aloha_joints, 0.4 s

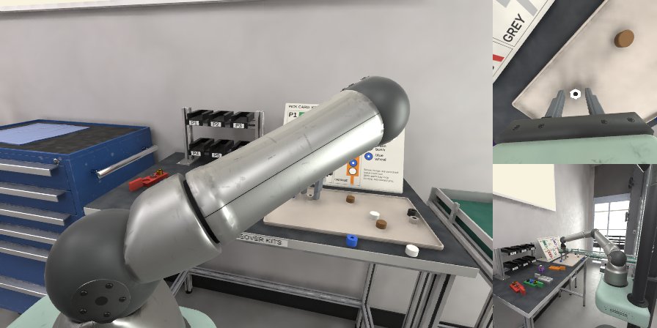R joints 59 65 69 82 -61 74 -127, 601 -225 26, 0 0 -100, -63 -78 0, 39. Torso joints 482. Base. Camera -149 -199 385, 91 22 -35, 24 -97 1
[1.024, 1.138, 1.197, 1.432, -1.071, 1.297, -2.208, 0.36, 0.482, 0.000, 0.000, 0.000]

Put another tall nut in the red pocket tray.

[1.024, 1.140, 1.194, 1.432, -1.073, 1.292, -2.207, 0.00, 0.482, 0.000, 0.000, 0.000]
